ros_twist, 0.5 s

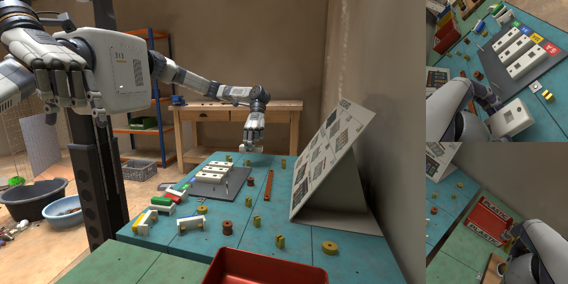R 384 -430 1090, 0 0 -100, 100 0 0, 72, tips 15 -12 123, 15 105 124, 6 43 75, -10 40 66, -21 39 60. L 515 212 876, 0 0 -100, 0 100 0, 31, tips 15 -23 124, 24 -69 125, 6 -69 125, -10 -40 59, -21 -40 54. Base. Camera 734 -684 1138, -38 89 -25, 92 38 -5

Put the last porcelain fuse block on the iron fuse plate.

right_twist: {linear: {x: 0.000, y: 0.000, z: 0.000}, angular: {x: 0.00, y: 0.00, z: 0.00}}
right_gripper: {position: 0.072}
right_thumb: {thumb_x: 0.000, thumb_y: 0.000, thumb_z: 0.000}
right_index: {index_x: 0.000, index_y: 0.000, index_z: 0.000}
right_middle: {middle_x: 0.000, middle_y: 0.000, middle_z: 0.000}
right_ring: {ring_x: 0.000, ring_y: 0.000, ring_z: 0.000}
right_little: {little_x: 0.000, little_y: 0.000, little_z: 0.000}
left_twist: {linear: {x: -0.071, y: -0.245, z: 0.024}, angular: {x: 0.00, y: 0.00, z: 0.02}}
left_gripper: {position: 0.016}
left_thumb: {thumb_x: 0.000, thumb_y: 0.000, thumb_z: 0.000}
left_index: {index_x: 0.000, index_y: 0.000, index_z: 0.000}
left_middle: {middle_x: 0.000, middle_y: 0.000, middle_z: 0.000}
left_ring: {ring_x: -0.002, ring_y: -0.003, ring_z: -0.004}
left_little: {little_x: -0.001, little_y: -0.004, little_z: -0.007}
cmd_vel: {linear: {x: 0.000, y: 0.000}, angular: {z: 0.000}}
